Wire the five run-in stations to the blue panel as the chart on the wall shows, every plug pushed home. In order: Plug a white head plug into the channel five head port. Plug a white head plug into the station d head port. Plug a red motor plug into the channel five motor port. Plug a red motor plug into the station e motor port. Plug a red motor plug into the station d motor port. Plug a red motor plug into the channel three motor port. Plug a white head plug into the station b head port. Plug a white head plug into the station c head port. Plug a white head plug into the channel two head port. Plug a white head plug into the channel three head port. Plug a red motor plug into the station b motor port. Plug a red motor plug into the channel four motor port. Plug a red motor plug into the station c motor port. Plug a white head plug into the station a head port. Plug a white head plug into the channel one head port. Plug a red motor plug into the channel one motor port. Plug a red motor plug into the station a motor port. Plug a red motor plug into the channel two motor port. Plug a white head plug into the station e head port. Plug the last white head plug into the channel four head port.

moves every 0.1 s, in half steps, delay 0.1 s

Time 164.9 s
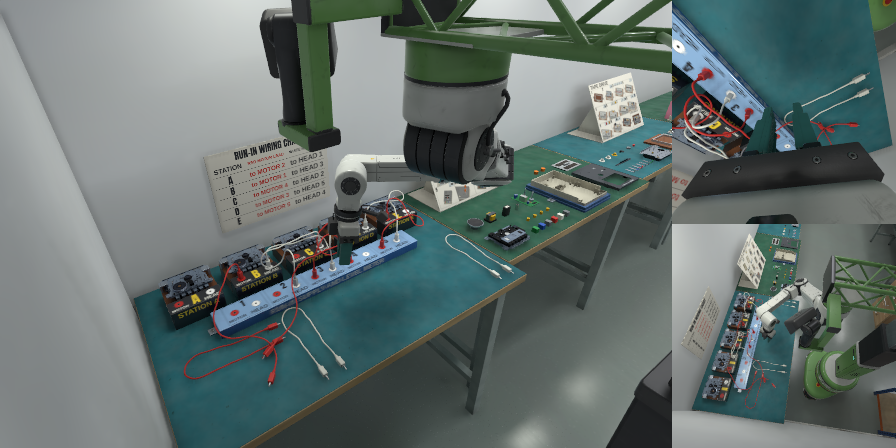C532 R492660459491600497530500405026e578600469

R476504468504414494500
R478504470505412496500
R478504470503414497500
R478504470503414497500
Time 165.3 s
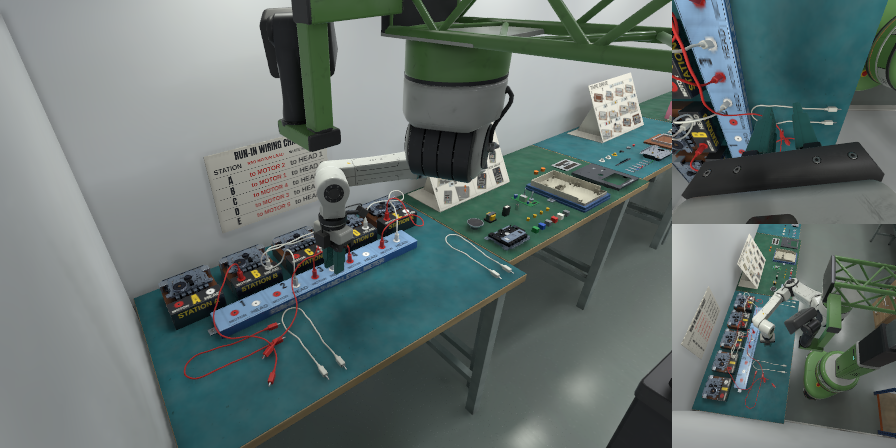C532 R487661452498600497581500441026e565593478

R476504470506414498500
R476504470506414500500
R476504470504414500500
R478504470504414500500
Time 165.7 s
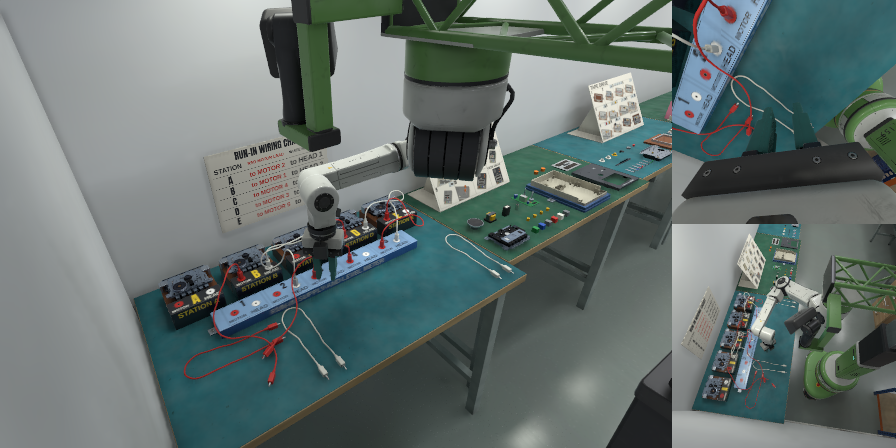C532 R481662446500600501600500501026e551586484

R478504470505412502500
R478504470505412502500
R478504470506414504500
R478504470504414505500
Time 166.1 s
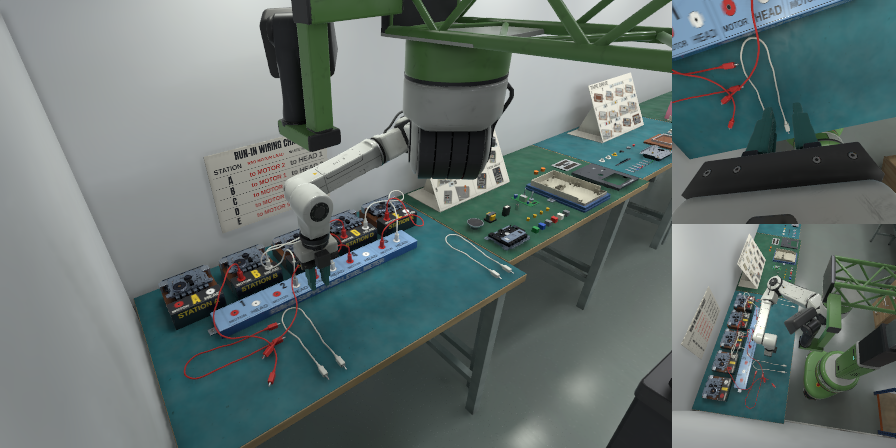C532 R477663439497600504579500562026e538580487

R476504470502414506500
R476504470502414506500
R478504470502414506500
R478504470502414506500
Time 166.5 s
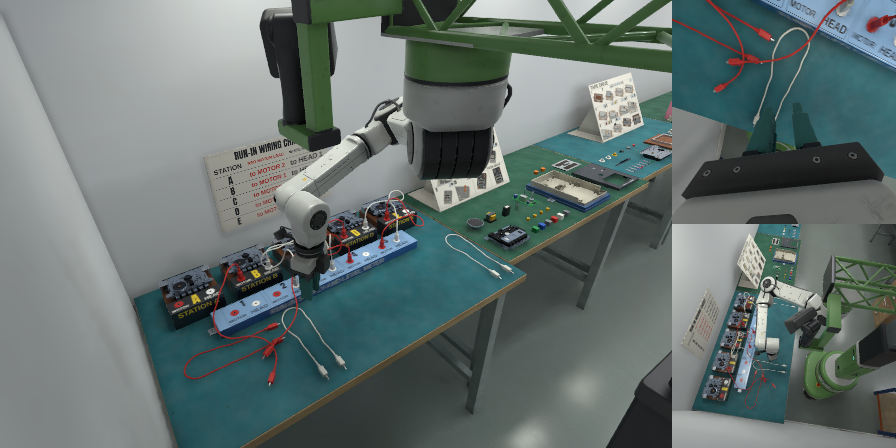C532 R472664433491600503526500597026e527573488

R476504470500414506500
R478506470498414507500
R479514472495420510500
R479528472489430517500
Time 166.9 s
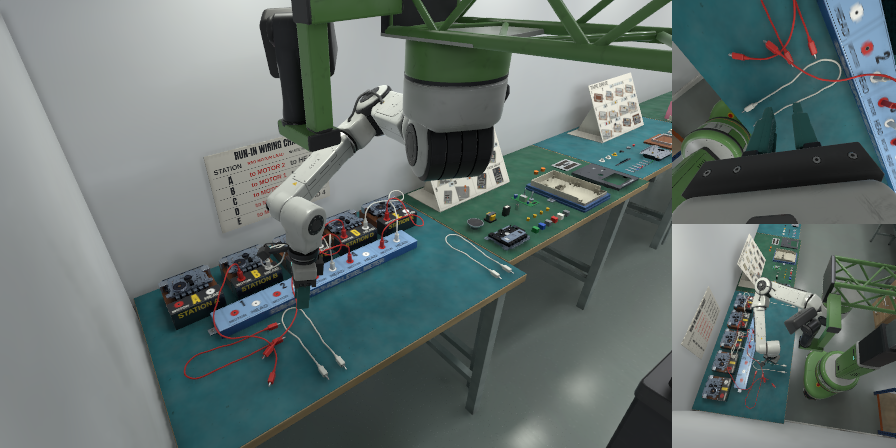C532 R467666426487599495463500593026e517567487

R479544472482442526500
R479562472474454533500e526534501
R484558478473468531500
R491538486480482520500
